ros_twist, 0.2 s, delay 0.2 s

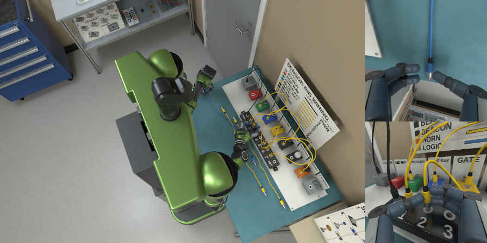R 490 82 916, 93 37 -6, 37 -93 2, 7, tips 0 -11 125, 12 13 130, -12 13 130. L 319 431 875, 22 8 -97, -98 3 -21, 21, tips 0 20 129, 12 -19 130, -12 -18 131. Base. Camera 8 -379 2434, 6 40 -92, 92 -38 -11

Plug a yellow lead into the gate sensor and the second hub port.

right_twist: {linear: {x: -0.003, y: 0.001, z: -0.012}, angular: {x: 0.00, y: 0.00, z: 0.00}}
right_gripper: {position: 0.000}
right_thumb: {thumb_x: 0.000, thumb_y: 0.000, thumb_z: 0.000}
right_index: {index_x: 0.000, index_y: 0.000, index_z: 0.000}
right_middle: {middle_x: 0.000, middle_y: 0.000, middle_z: 0.000}
left_twist: {linear: {x: 0.000, y: 0.000, z: 0.000}, angular: {x: 0.00, y: 0.00, z: 0.00}}
left_gripper: {position: 0.021}
left_thumb: {thumb_x: 0.000, thumb_y: 0.000, thumb_z: 0.000}
left_index: {index_x: 0.000, index_y: 0.000, index_z: 0.000}
left_middle: {middle_x: 0.000, middle_y: 0.000, middle_z: 0.000}
cmd_vel: {linear: {x: 0.000, y: 0.000}, angular: {z: 0.00}}
